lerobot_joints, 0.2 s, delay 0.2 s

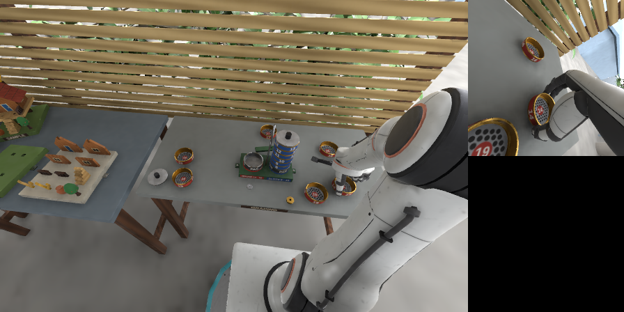R joints 23 13 133 -100 22 88, 494 -268 28, -15 -23 -96, 83 -56 0, 84, tips 21 13 177, 33 118 178, 9 118 178, -14 57 89, -30 56 80. Torso joints 475. Base. Camera 17 165 736, 63 8 -77, 12 -99 0
{"j1.pos": 23.5, "j2.pos": 12.9, "j3.pos": 132.6, "j4.pos": -99.5, "j5.pos": 22.0, "j6.pos": 87.7, "grip.pos": 62, "thumb_x.pos": 21.4, "thumb_y.pos": 12.5, "thumb_z.pos": 176.8, "index_x.pos": 33.4, "index_y.pos": 117.6, "index_z.pos": 178.1, "middle_x.pos": 8.6, "middle_y.pos": 117.9, "middle_z.pos": 177.7, "ring_x.pos": -13.8, "ring_y.pos": 57.3, "ring_z.pos": 88.7, "little_x.pos": -29.8, "little_y.pos": 56.4, "little_z.pos": 79.6, "t1.pos": 474.9, "forward.pos": 0.0, "left.pos": 0.0, "turn_left.pos": 0.0}

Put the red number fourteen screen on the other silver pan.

{"j1.pos": 23.3, "j2.pos": 11.2, "j3.pos": 132.7, "j4.pos": -95.0, "j5.pos": 22.1, "j6.pos": 83.0, "grip.pos": 51, "thumb_x.pos": 22.9, "thumb_y.pos": 41.4, "thumb_z.pos": 173.7, "index_x.pos": 32.4, "index_y.pos": 101.7, "index_z.pos": 177.0, "middle_x.pos": 9.1, "middle_y.pos": 103.1, "middle_z.pos": 175.6, "ring_x.pos": -13.8, "ring_y.pos": 58.3, "ring_z.pos": 83.3, "little_x.pos": -29.6, "little_y.pos": 57.7, "little_z.pos": 75.5, "t1.pos": 475.0, "forward.pos": 0.0, "left.pos": 0.0, "turn_left.pos": 0.0}
